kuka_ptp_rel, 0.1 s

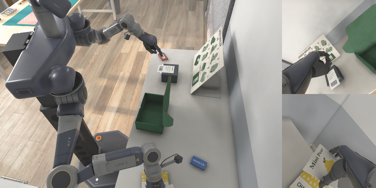R joints 91 68 -100 96 30 -89 97, 366 -539 105, -3 0 -100, 5 -100 -1, 96, tips 13 -10 123, 21 105 124, 4 108 124, -13 100 121, -27 100 105. L joints 70 59 -67 121 61 -79 12, 454 214 271, 13 -6 -99, -90 41 -14, 0, tips 32 -77 95, 29 -110 122, 5 -40 64, -10 -38 59, -22 -37 55. Torso joints 631. Base. Camera 338 -734 973, 1 67 -74, 99 -11 -8

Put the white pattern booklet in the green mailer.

R: PTP_REL {A1 2.53, A2 0.36, A3 -1.86, A4 3.80, A5 -0.57, A6 1.58, A7 -1.46}
R: GRIP(87.0)
